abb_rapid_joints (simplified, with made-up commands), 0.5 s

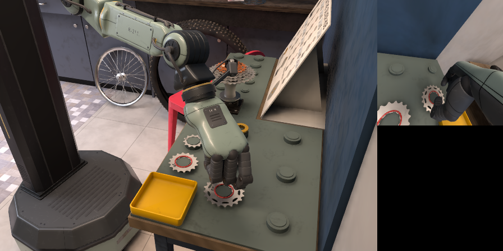R joints 13 43 44 -16 -51 26, 824 -200 52, 2 -1 -100, 84 -55 3, 20, tips 22 29 128, 23 84 129, 8 52 87, -14 49 78. Torso joints 697. Camera 1033 -659 530, -44 69 -57, 85 52 -3
MoveAbsJ [13.1,42.9,44.0,-15.8,-51.2,26.0], v10, fine, tool0;
g_MoveTo 20.0;
Set_thumb [22.4,29.2,128.0];
Set_index [22.9,84.2,129.4];
Set_middle [7.8,52.5,87.1];
Set_ring [-13.6,48.6,77.7];
Set_torso [696.8];

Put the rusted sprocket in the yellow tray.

MoveAbsJ [13.1,42.6,46.1,-15.4,-53.1,25.3], v20, fine, tool0;
g_MoveTo 26.0;
Set_thumb [22.0,25.7,128.6];
Set_index [22.0,88.0,130.3];
Set_middle [7.7,52.5,89.4];
Set_ring [-13.6,48.6,79.6];
